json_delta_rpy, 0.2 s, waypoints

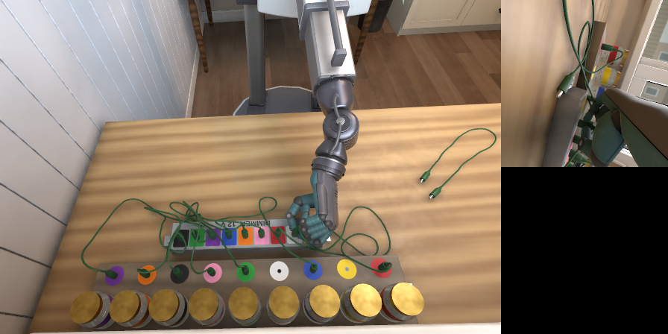R 825 14 44, 48 -74 -47, 84 54 1, 0, tips 13 38 104, 19 57 103, 7 33 70, -8 29 64, -17 31 56. Base. Camera 1026 -17 582, -55 -11 -83, -12 99 -5

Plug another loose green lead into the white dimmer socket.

{"arm": {"position": {"x": 2.0, "y": -2.3, "z": -9.4}, "rotation": {"roll": -0.3, "pitch": 0.2, "yaw": 0.0}, "thumb": {"thumb_x": 9.4, "thumb_y": 26.9, "thumb_z": -24.2}, "index": {"index_x": 7.1, "index_y": -24.6, "index_z": -24.2}, "middle": {"middle_x": 0.0, "middle_y": 0.2, "middle_z": -0.3}, "ring": {"ring_x": -1.0, "ring_y": 0.6, "ring_z": -0.6}, "little": {"little_x": 0.5, "little_y": -0.3, "little_z": 1.0}}, "base": {"forward": 0.1, "left": -0.2, "turn_left": 0.0}}
